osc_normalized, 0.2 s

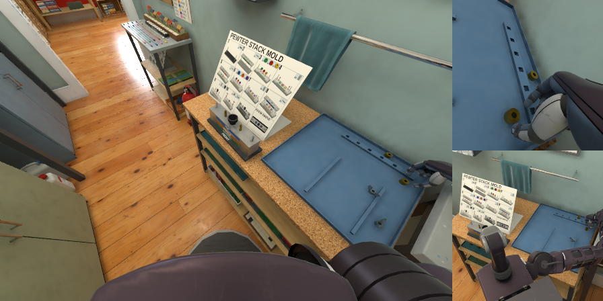R 312 -640 37, 0 0 -100, 99 -14 0, 17, tips 13 19 104, 13 60 105, 6 36 63, -8 34 56, -18 32 50. Base. Camera 121 -6 507, 57 -2 -82, -3 -100 0

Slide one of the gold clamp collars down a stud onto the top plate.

[0.004, 0.015, -0.075, 0.000, 0.000, 0.000, 0.59, 0.000, 0.000, 0.000, 0.000, 0.000, 0.000, 0.000, 0.000, 0.000, 0.000, 0.000, 0.000, 0.000, 0.000, 0.000, 0.000, 0.000, 0.000]
